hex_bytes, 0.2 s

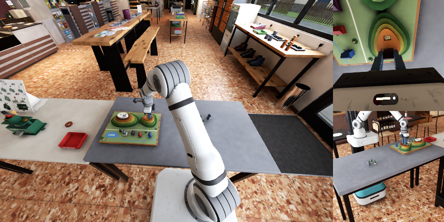R -126 657 546, 0 100 0, 6 0 100, 25. Base. Camera 746, 0 74 67, 100 0 0

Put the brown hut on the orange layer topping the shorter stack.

800802845800800800D8C800800800
